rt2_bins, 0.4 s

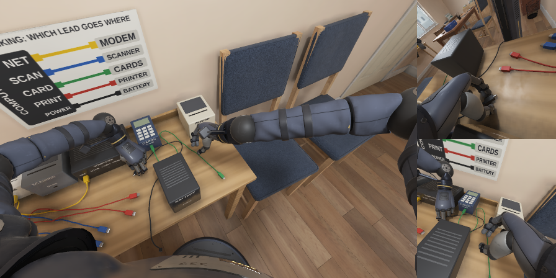R 450 99 162, -22 35 -91, 84 54 0, 20, tips 15 29 124, 24 64 125, 7 65 126, -10 40 66, -21 39 60. L 397 352 16, -13 5 -99, 36 93 0, 24, tips 15 -27 124, 23 -66 126, 7 -66 125, -10 -40 66, -21 -39 60. Base. Head 9 54. Camera 122 11 684, 58 9 -81, 15 -99 0

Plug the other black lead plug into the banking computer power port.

0 128 128 128 128 128 128 201 128 128 128 128 128 128 128 128 128 128 128 128 128 128 128 129 128 128 128 129 132 189 128 128 128 128 128 128 128 128 128 128 128 128 128 128 128 128 128 128 128 128
